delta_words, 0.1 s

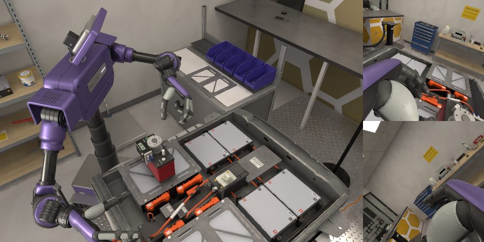R -241 996 524, 93 5 36, 36 -7 -93, 168, tips 26 -19 216, 37 182 218, 7 183 219, -22 184 213, -49 181 180. L -90 1028 1117, -32 67 -67, -93 -9 35, 70, tips 26 -34 217, 42 -130 219, 11 -131 219, -17 -70 115, -37 -68 104. Camera 1451, -3 68 73, 100 4 0

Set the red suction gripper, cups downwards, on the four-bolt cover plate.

done
